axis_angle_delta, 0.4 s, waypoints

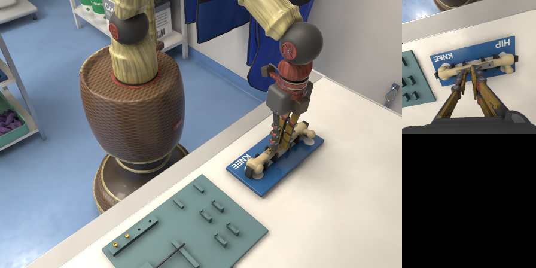R 634 -196 78, 0 -1 -100, 47 88 -1, 13. Base. Camera 757 -825 730, -34 61 -72, 88 48 0

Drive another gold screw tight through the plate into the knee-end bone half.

position: 0.0 0.3 0.0; rotation: 0.00 0.00 1.00 37.6
base: 0.0 0.0 0.0
